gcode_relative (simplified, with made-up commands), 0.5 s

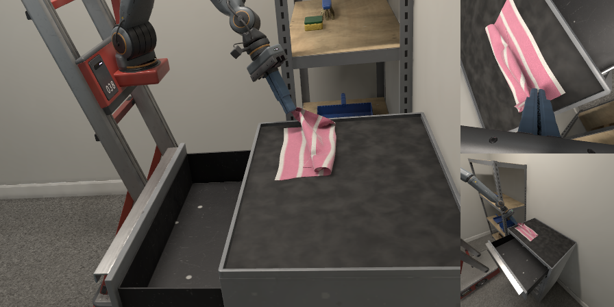R 586 -410 1028, 40 -40 -82, -60 56 -57, 2. Camera 712 -1792 1570, -20 88 -43, 98 15 -14

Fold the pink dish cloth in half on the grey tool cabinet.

G91 G1 X-8.2 Y0.2 Z-13.5 A0.0 B0.0 C0.0 S3.1
